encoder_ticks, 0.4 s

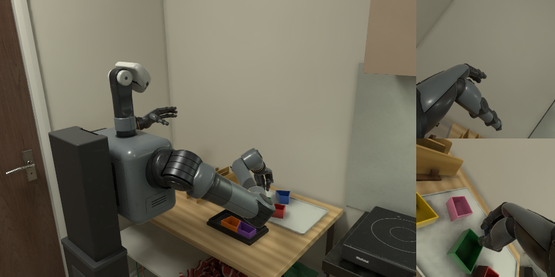R joints 41 34 -48 92 22 -68 36, 667 -109 81, 8 -17 -98, 96 29 2, 16, tips 17 31 123, 25 64 125, 6 63 124, -13 40 67. L joints -1 22 35 132 81 -54 43, 521 341 387, 49 -87 -8, -84 -45 -32, 96, tips 17 13 122, 29 -106 123, 6 -107 125, -18 -107 121. Torso joints 658. Base. Camera -517 -899 795, 69 66 -31, 68 -73 -3
2516,2435,1502,3096,2303,1270,2457,16,17,31,123,25,64,125,6,63,124,-13,40,67,2036,2302,2451,3549,2964,1435,2533,96,17,13,122,29,-106,123,6,-107,125,-18,-107,121,658,0,0,2048

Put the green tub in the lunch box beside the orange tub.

2506,2435,1500,3092,2295,1292,2457,16,17,30,123,25,64,125,6,63,124,-13,40,67,2036,2302,2451,3548,2965,1435,2533,96,17,13,122,29,-106,124,6,-107,125,-18,-107,121,658,0,0,2048
